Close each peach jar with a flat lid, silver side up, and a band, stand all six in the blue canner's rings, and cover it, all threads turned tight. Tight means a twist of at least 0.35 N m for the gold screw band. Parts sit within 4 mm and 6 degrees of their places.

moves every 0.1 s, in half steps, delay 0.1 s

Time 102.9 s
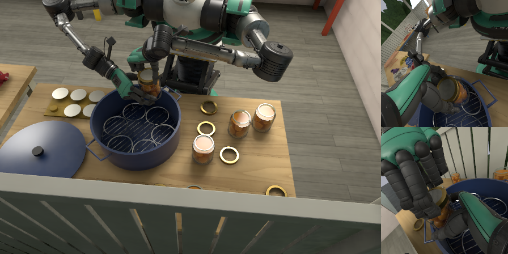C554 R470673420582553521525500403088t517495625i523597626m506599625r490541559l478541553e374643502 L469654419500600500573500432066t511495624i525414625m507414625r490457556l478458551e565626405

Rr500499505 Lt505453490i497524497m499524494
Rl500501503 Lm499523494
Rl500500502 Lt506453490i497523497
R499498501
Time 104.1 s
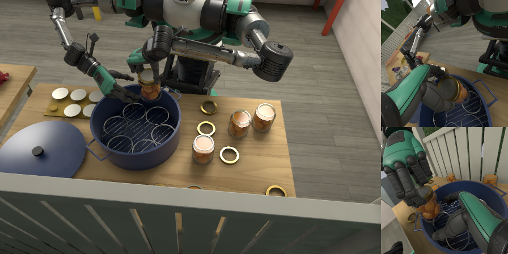C554 R449671421573564525533500405087t515496625i524598626m506598625r490540566l478539559e374639512 L469654416500600500577500436065t515495625i524415625m506416625r490457556l478458551e565626405

R394504557480468545500 L494522398500452500500t504459493i498520498e516500504
R394506560479468546500 L493536384500444500500e514504502
R401518558476468546500 L492550380499442499500e510512501
R413536552472468545500 L493556384499442499500t503458492m500519496e501514499
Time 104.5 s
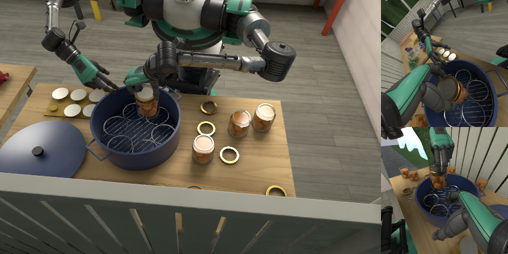C554 R427673432544586526552500414087t515496625i524598626m506598625r490540566l478539559e375635524 L467661395500600501594500466065t516495625i524414625m506416625r490457556l478458551e568628405

R428560545469466542500 L494554401497448500500t503456491i498522497m500520495e499510499
R446580537469468539500e516496548 L495550424497458500500e496510499
R463588528471472534500 L496536452499472501500e496508499
R475584521474476528500 L496522475499484501500e496504499
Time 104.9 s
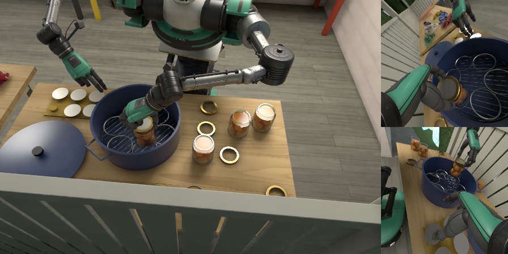C554 R412687440513598512570500428087t515496625i524598626m506598625r490540566l478539559e379633534 L466673376501600501600499499065t516495625i524414625m506416625r490457556l478458551e567630405

R485566516481484520500 L498506490t502458492i498521498m500519496
R490540510486490512500
R497516506
R500504503499498501500
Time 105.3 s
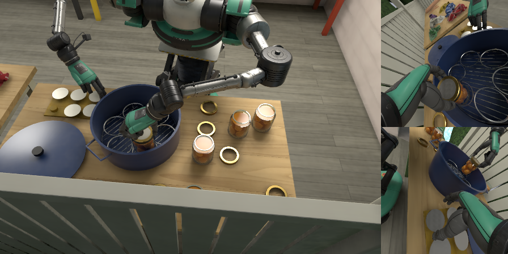C554 R408699442500600500577500436087t515496625i524598626m506598625r490540566l478539559e380632537 L466675373500600500600500504065t516495625i524414626m506415625r490457556l478458551e567631405

hold
hold
hold
hold
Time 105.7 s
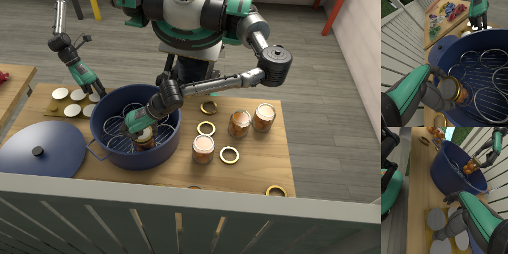C554 R408699442500600500577500436087t515496625i524598626m506598625r490540566l478539559e380632536 L466675373500600500600500504065t516495625i524414626m506415625r490457556l478458551e567631405

hold
hold
hold
hold
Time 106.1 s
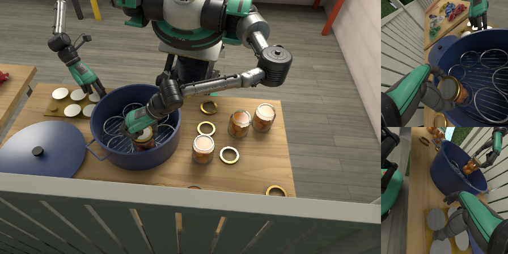C554 R408699442500600500577500436087t515496625i524598626m506598625r490540566l478539559e380632536 L466675373500600500600500504065t516495625i524414626m506415625r490457556l478458551e567631405

L500492503
hold
hold
hold
R500508503 L500496503501500499500
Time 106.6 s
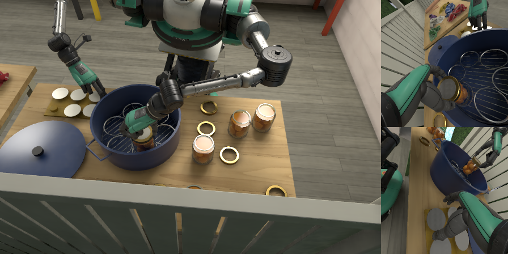C554 R408699442500600500577500436087t515496625i524598626m506598625r490540566l478539559e380632536 L466675373500600500600500504065t516495625i524414626m506415625r490457556l478458551e567631405

R500518503 L499504501504500498500
R499532504 L496514502
R500538506 L497520500t503457492
R502534504 L499522501
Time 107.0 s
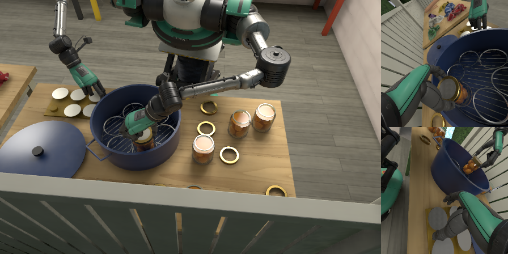C554 R408704442500600500577500436087t515496625i524598626m506598625r490540566l478539559e379633535 L465678374501600502600499504065t516495625i524414626m506415625r490457556l478458551e565633404

R500524503 L501524501
R500514503 L501520501
L501514501t503456491i497522497m500521495
L500506503
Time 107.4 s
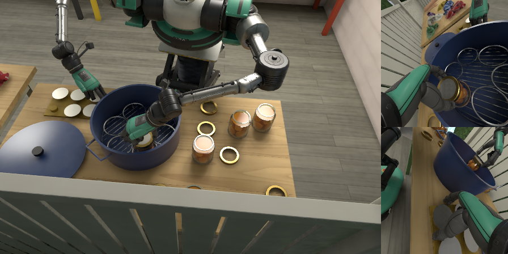C554 R408709443500600500577500436087t515496625i524598626m506598625r490540566l478539559e379633535 L465684373501600502600499503065t516495625i524414626m506415625r490457556l478458551e566635404

L500504503
hold
hold
L501496501501500499500
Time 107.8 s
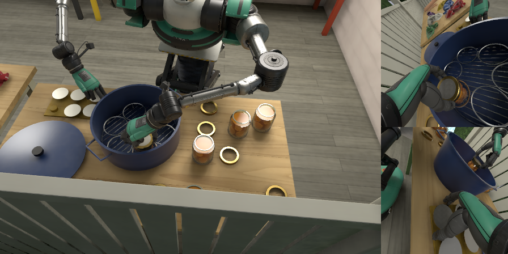C554 R408709443500600500577500436087t515496625i524598626m506598625r490540566l478539559e379633535 L465686374500600502600500504065t516495625i523414625m506415625r490457556l478458551e566636404

hold
hold
Rt500502500i500498500m500497500 L501502501t502467496i499516499m500515497
Rt500507500i500492500m500492500 Lt500489500i500506500m500505499
Rt500511500i500489500m500488500 Lt500501500i500499500m500499500
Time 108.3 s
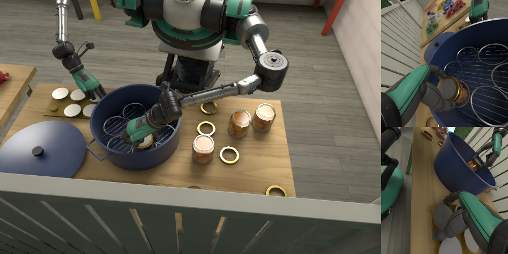C554 R408709443500600500577500436082t515498625i524595626m506595625r490540566l478539559e379633535 L465686374500600502600500504066t516496625i524414626m506415625r490457556l478458551e566636404

Rt500510500i500489500m500493500 Lt500501500i500499500m500499500
Rt500499500i500502500m499500500 Lt500501500i499498500m500498500
Rt500496500i500506500r500500499 Lt500501500i499498500m500498500
Rl501500499 Lt500504500i500494500m500493500r500501501l500501501
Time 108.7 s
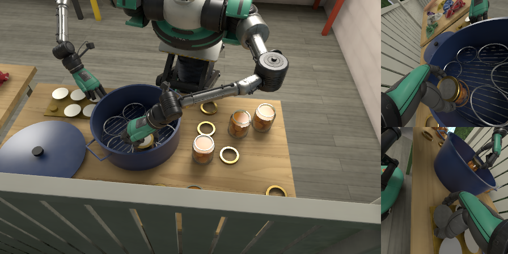C554 R408709443500600500577500436075t515503625i524591626m506594626r490540566l478539559e379633534 L465686374501600503600499504071t516498624i523411625m506413625r490457556l478458551e566636404

Lt500506500i500492500m500491500r500500503l500502504
Rm500499500 Lt500504500i500495500m500493500r500502505l500501503
Lt499501500i500498500r500501503l501501506
Rr500501499 L500496500r500503504
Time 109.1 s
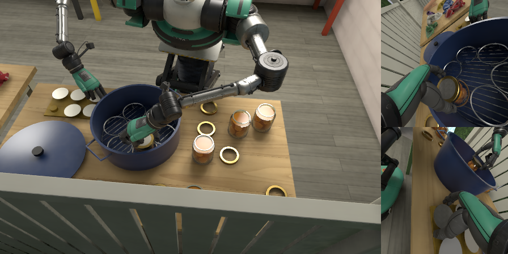C554 R408709443500600500577500436078t515501625i524593626m506595625r490540565l479539559e379633534 L465686374501600503600499504084t515503624i523405626m506404625r490459561l478460555e565636404

R500496500 L500486500r500502504l501501504
R500488500 L500472500500498500500t500499500l500500502e501482501
R500470500 L510456495500494500500r500500502e513472504
R504450498l500501500 L525446491499490501500r500499502l500500501
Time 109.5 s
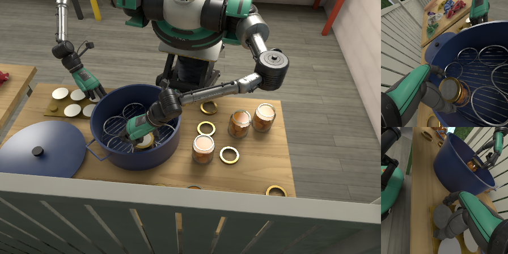C554 R408706443500600500577500436078t515501625i524593626m506594625r490541564l479539558e379633535 L466681373501600502600499505082t515502625i523405626m506404625r490461564l479461559e566633404

R513426495 L550450484500480500500
R522402491t500504500i500496500m500495500r500499502l500500501 L573458475500470500500
R535388486t500509500i500491500m500490500 L595476466499458499500
R545386484t500501500i500501500m500499500r500500501 L608492461497452500500e589486537
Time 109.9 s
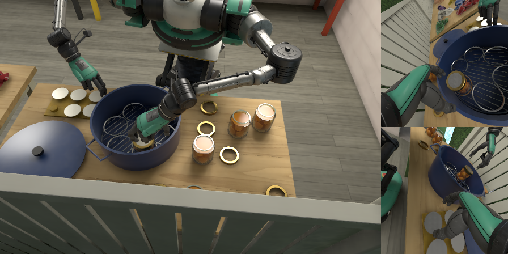C554 R412688441500600500577500436070t515504625i524589626m506589625r490540566l479539559e380632537 L479673368500600502597500525082t515502624i523405626m506404625r490460566l479461560e578629408

R549400480t500501500i500501500m500501500 L615502459499450499500e585490541
R547420479t500502500i500497500m500497500 L610504461499452499500e574492541
R532456486t500503500i500497500m500495500r500500501 L573504475499468499500e548500528
Rt500503500i500497500 L528502491
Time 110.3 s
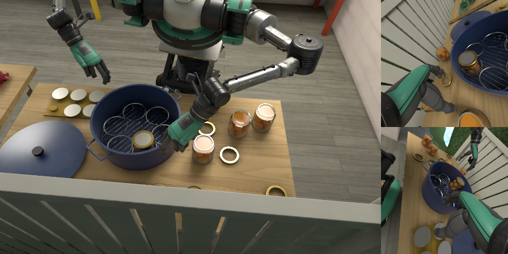C554 R421672437500600500577500436065t515507625i524587626m506586626r490540566l479539559e377633530 L500674361499600500584500554082t515502624i523405626m506404625r490460566l479461560e594628416

Rt500503500i500497500m500498500
hold
Rt500499500i500501500
Rt500500499i500502500m500498500r500500499
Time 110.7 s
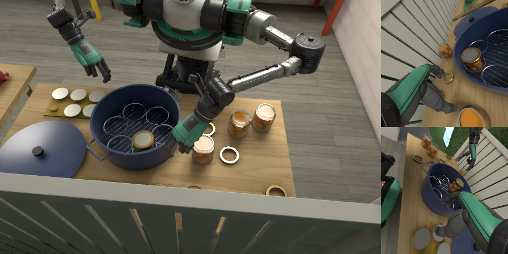C554 R421672437500600500577500436060t515509625i524585626m506584626r490540566l479539559e377633530 L500673361500600500584500555082t515502624i523405626m506404625r490460566l479461560e594628416

R496502502t500499500m500500499
R490510505t500496500i500504500m500504500
R480526509t500492500i500506500m500509500
R471544514t500492500i500507500m500510500
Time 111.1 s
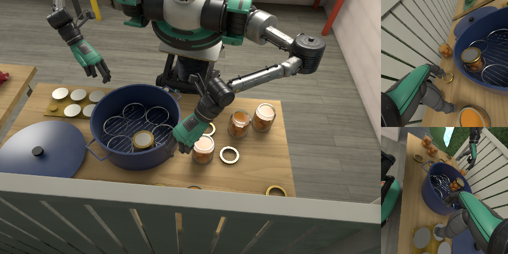C554 R419674438500600500577500436069t515505625i524590626m506587625r490540566l479539559e378633532 L500674361500600500584500554082t515502624i523405626m506404625r490460566l479461560e594628416

R464564515r500500501
R460582517m500503500
R464586515
R469580515
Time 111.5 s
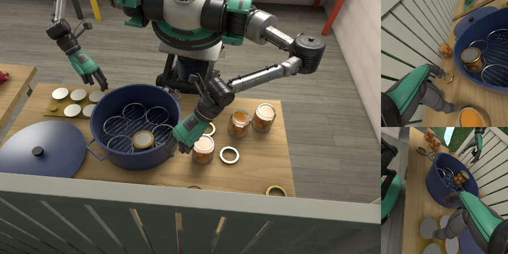C554 R411690441500600500577500436080t515499624i524594626m506594625r490540566l479539559e380631537 L500674361500600500584500554082t515502624i523405626m506404625r490460566l479461560e594628416

R479562511
R486540506
R493520504
hold
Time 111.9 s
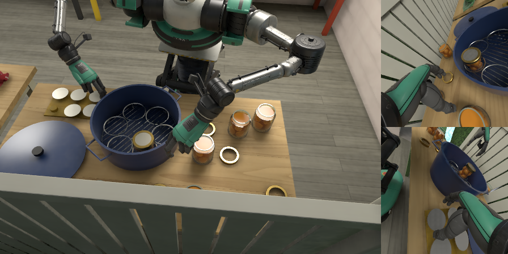C554 R408699443500600500577500436080t515499624i524594626m506594625r490540566l479539559e380631537 L500674361500600500584500554082t515502624i523405626m506404625r490460566l479461560e594628416

hold
hold
hold
R500500500
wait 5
R500500497
hold
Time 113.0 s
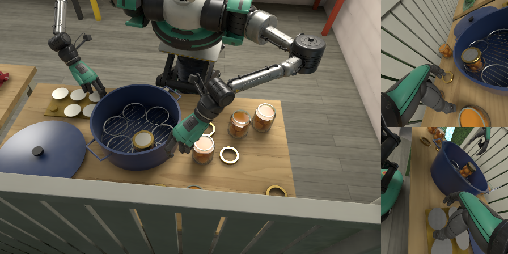C554 R408699443500600500577500436080t515499624i524594626m506594625r490540566l479539559e380631537 L500674361500600500584500554082t515502624i523405626m506404625r490460566l479461560e594628416

hold
hold
R500508500
R500518500
R500530500
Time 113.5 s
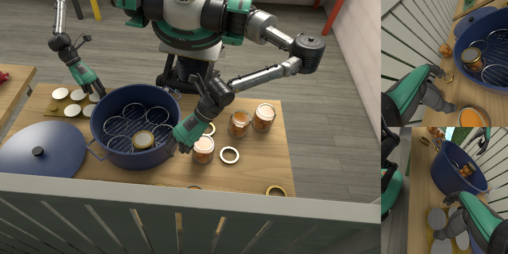C554 R408701442500600500577500436080t515499624i524594626m506594625r490540566l479539559e380632536 L500673361500600500584500554082t515502624i523405626m506404625r490460566l479461560e594628416

R501536499
R501534499
R500524500
R500512500
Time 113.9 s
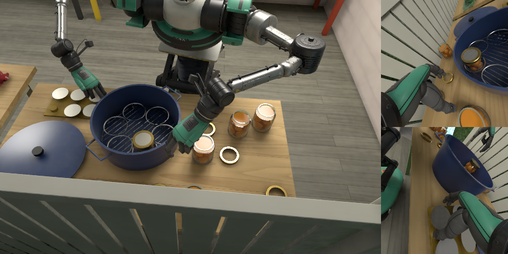C554 R408707442500600500577500436080t515499624i524594626m506594625r490540566l479539559e379632534 L500674361500600500584500554082t515502624i523405626m506404625r490460566l479461560e594628416

R500504500
hold
hold
Rt500505500i500496500m500494500
Rt500511500i500491500m500489500
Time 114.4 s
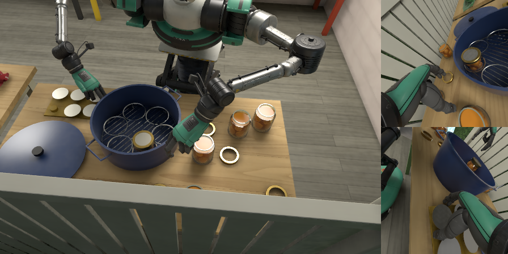C554 R408708442500600500577500436078t515500625i524593626m506594625r490540566l479539559e379632534 L500674361500600500584500554082t515502624i523405626m506404625r490460566l479461560e594628416

Ri500490500m500490500
Rt500501500i500501500m500500499r500500499
Rt500501500i500501500m500501500l500500499
Ri500501500m500499500r500500498
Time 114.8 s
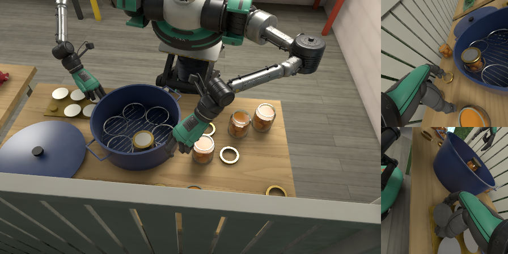C554 R408708442500600500577500436065t515508625i524588626m506587625r491540566l479539559e379632534 L500674361500600500584500554082t515502624i523405626m506404625r490460566l479461560e594628416

Rt500502500
Rt500501500i500501499m500498500r500500501l500500501
Rt500502500i500497500m500498500
Ri500497500m500499500
Rt500501500i500499500r499500500
Rt500501500m500499500r500500499l500500499
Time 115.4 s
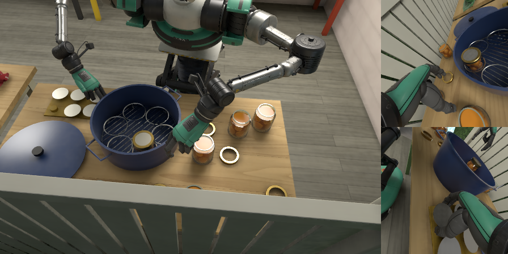C554 R408708442500600500577500436060t515510625i524585626m506584625r490540566l479539560e379632534 L500674361500600500584500554082t515502624i523405626m506404625r490460566l479461560e594628416

R500498500
R500494500r500500499
R500482500r500500499
R503464500t500501500i500499500
R508438497
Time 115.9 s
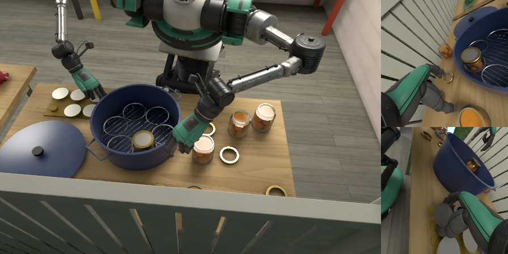C554 R408706442500600500577500436059t515510625i524586625m506583625r490540565l478539559e379632535 L500674361500600500584500554082t515502624i523405626m506404625r490460566l479461560e594628416

R517414494e505504513
R528396491e503502506
R539386485e496506493
R547396481
